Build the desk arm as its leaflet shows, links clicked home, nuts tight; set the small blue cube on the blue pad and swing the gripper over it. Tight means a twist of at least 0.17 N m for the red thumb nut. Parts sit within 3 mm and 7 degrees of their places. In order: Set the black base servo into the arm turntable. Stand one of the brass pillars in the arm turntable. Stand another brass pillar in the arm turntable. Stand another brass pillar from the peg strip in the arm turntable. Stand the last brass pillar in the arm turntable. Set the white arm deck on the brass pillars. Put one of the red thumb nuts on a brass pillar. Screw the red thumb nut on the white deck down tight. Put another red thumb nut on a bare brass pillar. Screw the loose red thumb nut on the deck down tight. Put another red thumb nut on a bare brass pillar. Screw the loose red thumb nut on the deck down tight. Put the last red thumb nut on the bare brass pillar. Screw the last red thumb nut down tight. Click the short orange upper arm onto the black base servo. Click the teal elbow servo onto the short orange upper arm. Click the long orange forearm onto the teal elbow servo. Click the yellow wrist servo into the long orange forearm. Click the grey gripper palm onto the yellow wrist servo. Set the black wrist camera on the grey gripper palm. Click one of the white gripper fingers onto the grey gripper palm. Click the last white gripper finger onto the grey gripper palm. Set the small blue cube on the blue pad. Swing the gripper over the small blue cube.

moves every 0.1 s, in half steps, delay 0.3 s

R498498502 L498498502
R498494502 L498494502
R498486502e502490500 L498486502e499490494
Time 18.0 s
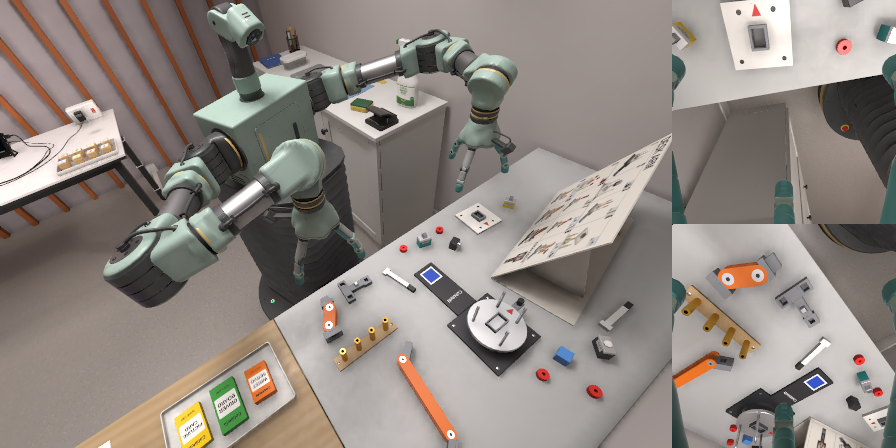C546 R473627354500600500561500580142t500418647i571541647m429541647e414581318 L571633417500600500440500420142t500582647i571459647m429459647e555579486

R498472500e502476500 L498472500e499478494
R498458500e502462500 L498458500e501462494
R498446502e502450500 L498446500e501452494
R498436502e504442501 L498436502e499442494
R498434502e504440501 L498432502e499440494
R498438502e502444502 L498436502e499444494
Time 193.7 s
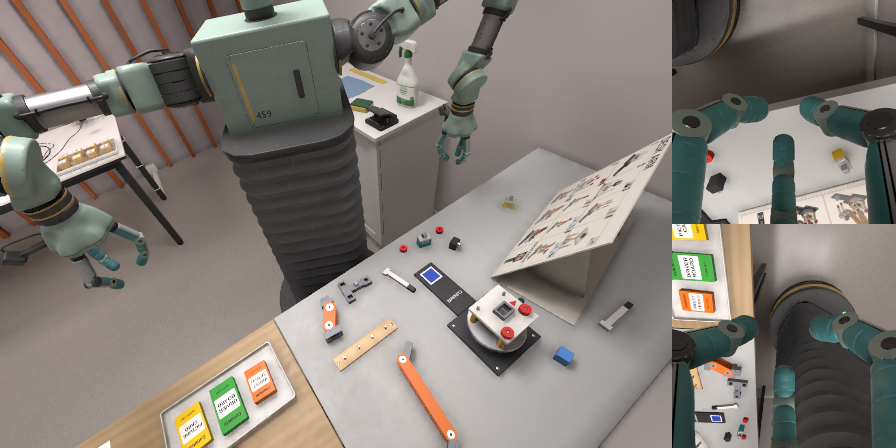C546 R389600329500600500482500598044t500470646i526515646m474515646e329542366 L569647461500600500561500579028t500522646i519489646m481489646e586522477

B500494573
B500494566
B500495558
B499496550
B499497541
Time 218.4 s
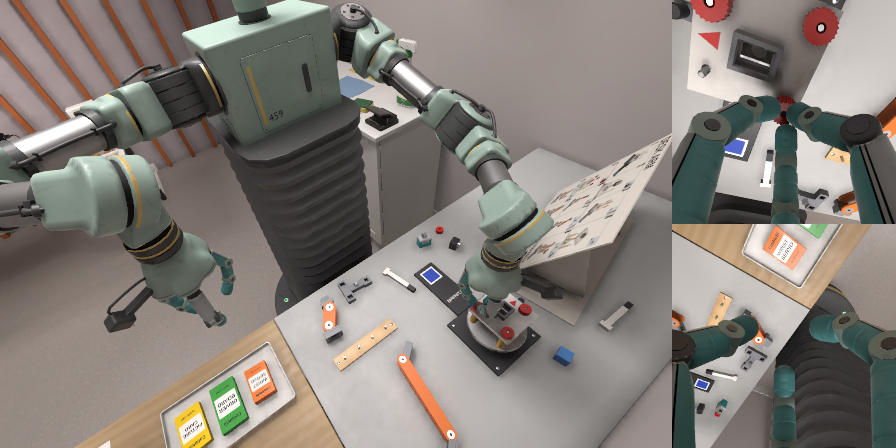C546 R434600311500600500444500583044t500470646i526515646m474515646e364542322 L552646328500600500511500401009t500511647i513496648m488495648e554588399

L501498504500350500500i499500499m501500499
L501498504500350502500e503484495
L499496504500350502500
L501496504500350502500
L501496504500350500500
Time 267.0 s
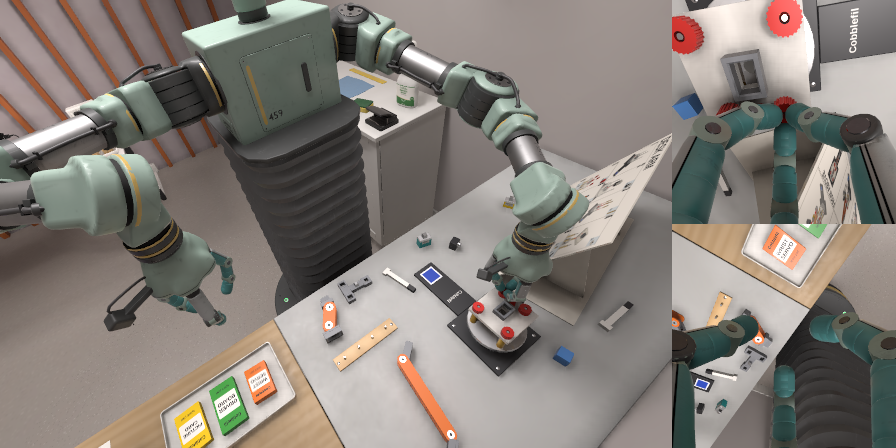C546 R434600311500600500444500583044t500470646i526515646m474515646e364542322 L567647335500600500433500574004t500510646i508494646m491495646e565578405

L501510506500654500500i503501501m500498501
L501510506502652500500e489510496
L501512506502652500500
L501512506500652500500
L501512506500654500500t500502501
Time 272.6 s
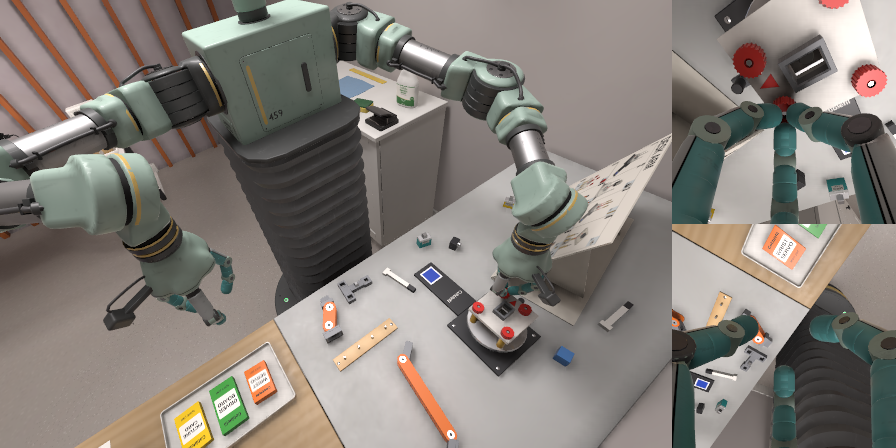C546 R434600311500600500444500583044t500470646i526515646m474515646e364542322 L567647335500600500407500462005t500511646i508494646m491496646e566573404

L499510506500654500500m500497501
L499510506500652500500
L499510506500654500500
L499510506502654500500i502500501m500496501
L499510506502654500500e489514494
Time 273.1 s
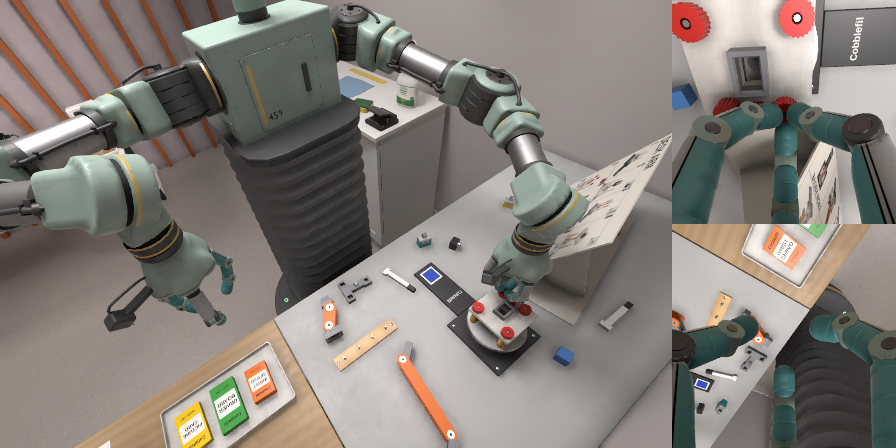C546 R434600311500600500444500583044t500470646i526515646m474515646e364542322 L567647335500600500425500567005t500511646i508495646m491496646e565577405

L499510506502652500500
L501510506502652500500i503500502m500496502
L501510506500652500500m500495502
L501510506502654500500t500499500m499495502
L501512506502654500500
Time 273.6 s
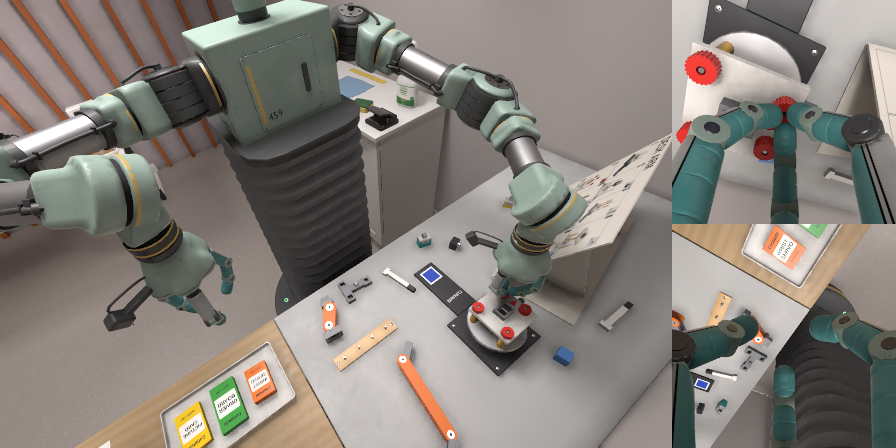C546 R434600311500600500444500583044t500470646i526515646m474515646e364542322 L567647335500600500528500596005t500511646i509495646m491496646e564579405

L501512506502652500500
L501512506500652500500m497496502
L501512506500652500500
L501512506500654500500
L501512506500654500500m496497502
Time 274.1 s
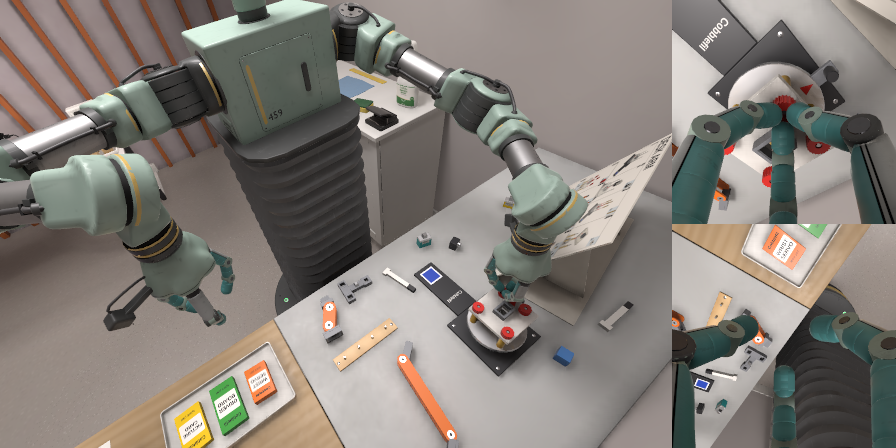C546 R434600311500600500444500583044t500470646i526515646m474515646e364542322 L567647335500600500599500517005t500511647i509495646m492495646e563582405

L501512506500654500500m496497502
L501512506500652498500i503501502e493510497
L501512506500652498500m496497502
L501512506500652500500
L501512506500644500500m496498502
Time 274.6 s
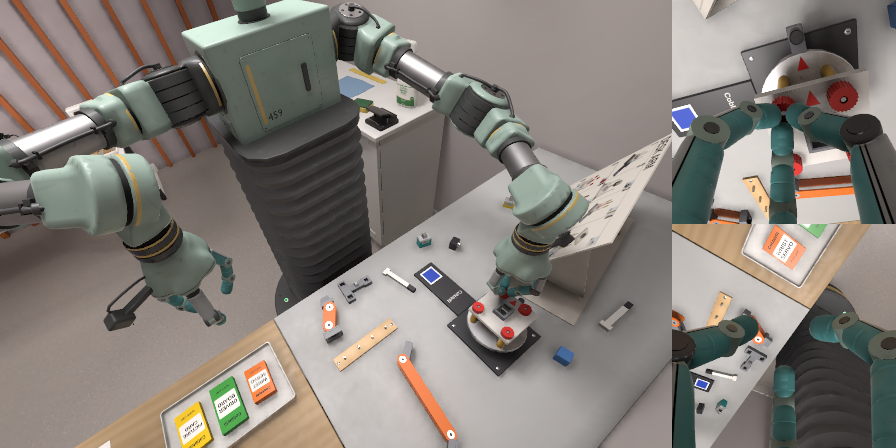C546 R434600311500600500444500583044t500470646i526515646m474515646e364542322 L567647335499600500558500418005t500511646i509494646m492494646e562584405

L499512504500604500500m496498502
L499512504500556500500i505502502
hold
Li506502502
Lm496499502
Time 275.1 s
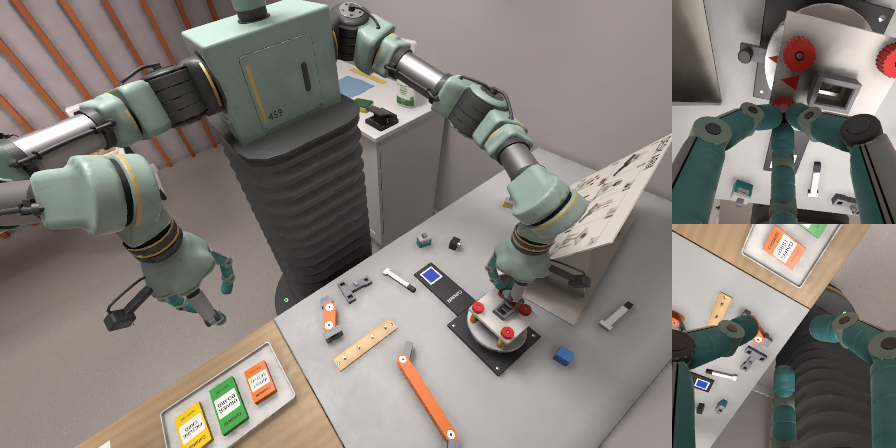C546 R434600311500600500444500583044t500470646i526515646m474515646e364542322 L567647335500600500465500406005t500511646i508494646m491494646e562585406

L499510506
L499504506
L499496504500494502500i507502503m496499503
L499494504500452500500
L499492504500404500500i506501502
L499494506500368500500i502500500m499500500
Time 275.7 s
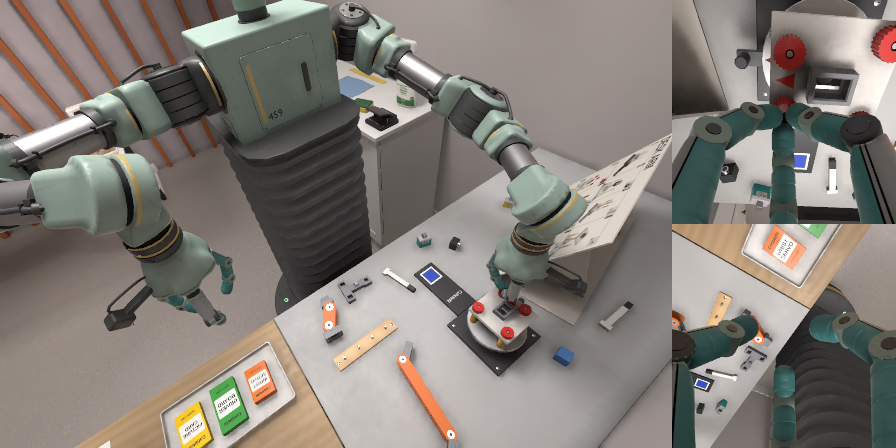C546 R434600311500600500444500583044t500470646i526515646m474515646e364542322 L567647335500600500462500408005t500511646i508495646m491494646e562585406

L499494504500354500500i497499498m502501498
L501496504500350500500i496498498m503501498
L501496504500350500500i496499499
L501496504500350500500m501501499e501488494
L501498504500350500500i499500500
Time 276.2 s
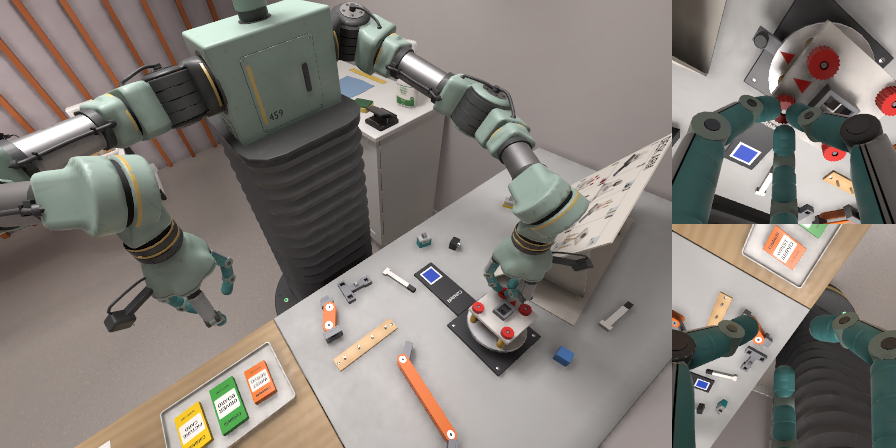C546 R434600311500600500444500583044t500470646i526515646m474515646e364542322 L567647335500600500538500407008t500511646i512496647m489494648e563583406

L501498504500350500500
L501498504500350500500
L501496504500350500500
L499496504500350500500e501484492
L499496504500350500500
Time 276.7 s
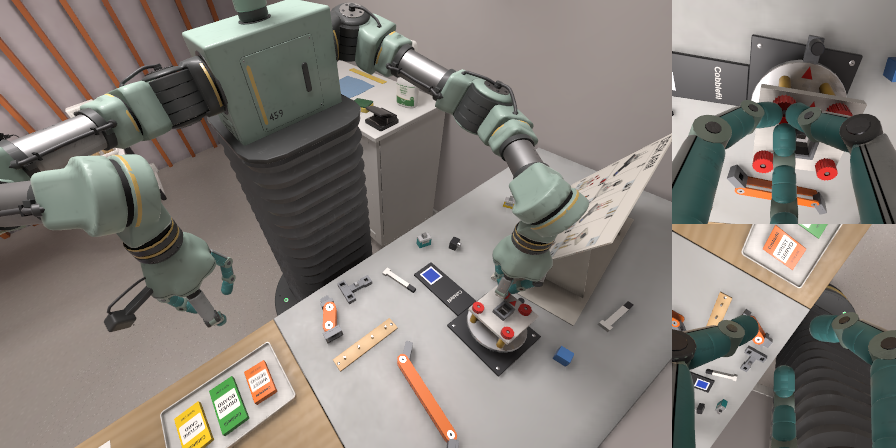C546 R434600311500600500444500583044t500470646i526515646m474515646e364542322 L567647335500600500600500494005t500511646i509495647m490495646e564581406

L500498502500350500500
L500498502500350500500
L500496502500350500500
L499496504500350500500
L499496504500350500500
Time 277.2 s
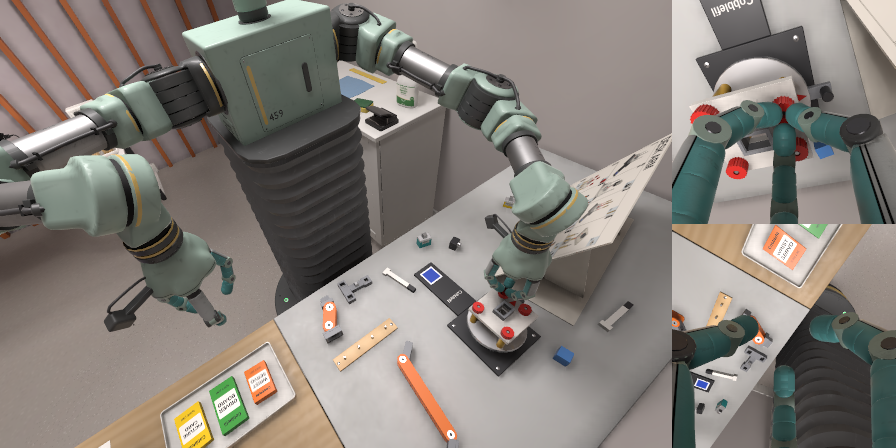C546 R434600311500600500444500583044t500470646i526515646m474515646e364542322 L567647335500600500549500587005t500511646i509495647m490495646e565578406

L499498504500350500500
L501498504500350500500
L501498504500350500500e498480490
L501496504500350500500
L501496504500350500500
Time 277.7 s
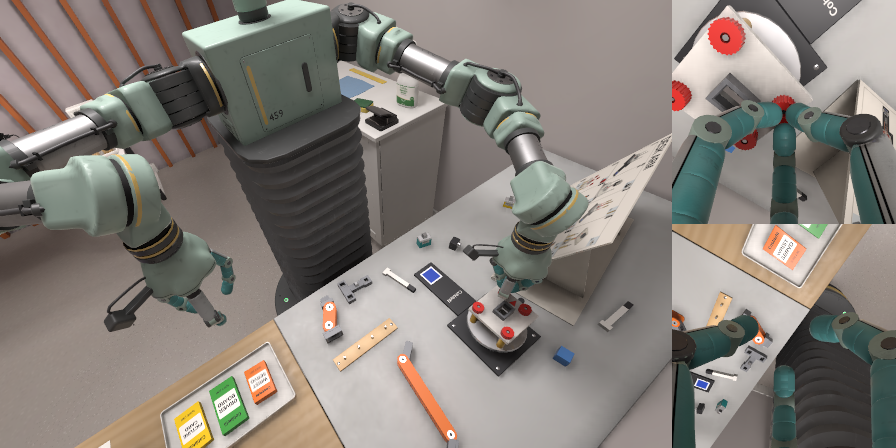C546 R434600311500600500444500583044t500470646i526515646m474515646e364542322 L567647335500600500443500582005t500511646i509495647m490495646e566575405

L499498504500350500500
L501498504500350500500
L498502502500358500500
L501508504500400500500
L498512502500456498500
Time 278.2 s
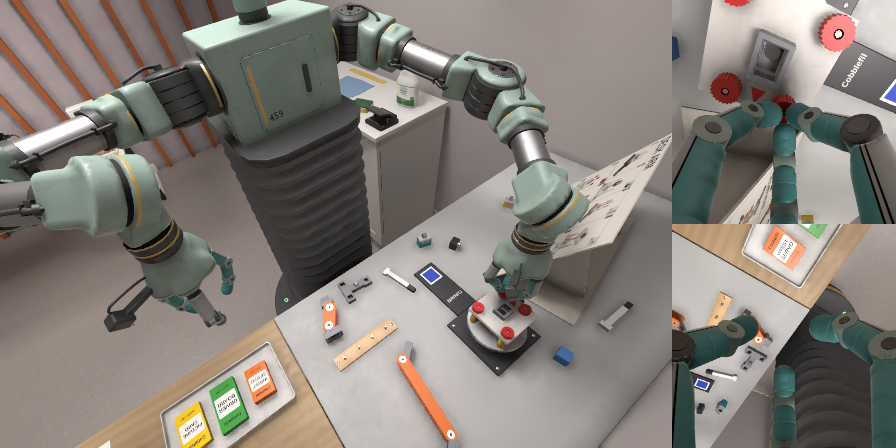C546 R434600311500600500444500583044t500470646i526515646m474515646e364542322 L567647335500600501401500484005t500511646i509495647m490495646e566571404

L501512504500534500500
L499512504500594500500
L499512506500634500500i501499501
L499510506500648500500m501498501
L499510506500654502500i502499501
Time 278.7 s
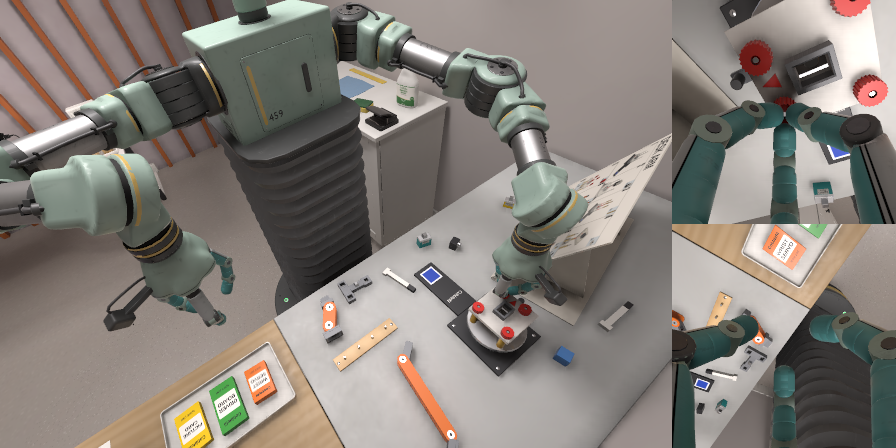C546 R434600311500600500444500583044t500470646i526515646m474515646e364542322 L567647335500600500416500446004t500511646i508495646m490496646e566571404

L499510506502654502500
L499512506500654502500
L499510504500652500500i502498502m500497502
L499510504500652500500e489520498
L499512504500652500500i503498502m500496502e489516496
